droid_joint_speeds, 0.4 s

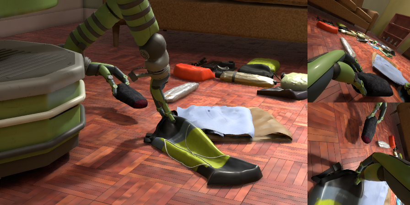R joints -47 106 -7 60 -110 -12 25, 470 337 59, 47 3 -88, -54 80 -26, 0, tips 14 45 146, 24 55 145, 6 55 146. L joints 58 97 -43 104 -35 -113 73, 214 518 73, 77 -35 -53, -41 -91 0, 32, tips 12 -10 146, 24 -56 145, 6 -57 146. Torso joints 11. Camera 948 -1071 552, -34 89 -29, 93 37 3

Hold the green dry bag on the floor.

[-0.02, -0.09, -0.26, -0.05, -0.20, -0.70, 0.38, 1.00, 0.000, 0.000, 0.000, 0.000, 0.000, 0.000, 0.000, 0.000, 0.000, 0.00, 0.00, 0.00, 0.00, 0.00, 0.00, 0.00, 0.86, 0.000, 0.000, 0.000, 0.000, 0.000, 0.000, 0.000, 0.000, 0.000, 0.000]
